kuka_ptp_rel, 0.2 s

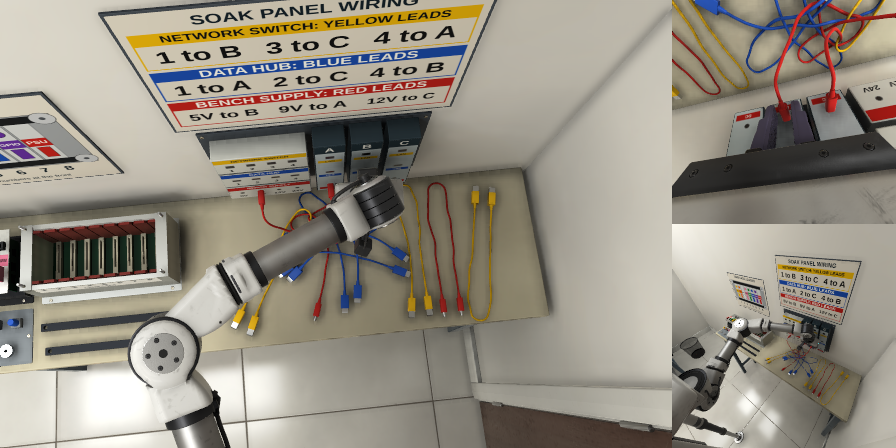R joints -14 105 94 89 96 78 113, 803 -300 135, 37 -5 -93, 16 99 1, 20. Torso joints 603. Base. Camera 492 -165 1189, 24 -6 -97, -25 -97 0

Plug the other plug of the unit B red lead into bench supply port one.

PTP_REL {A1 -0.04, A2 0.19, A3 -0.16, A4 0.16, A5 -0.15, A6 0.16, A7 -0.09}
GRIP(25.6)
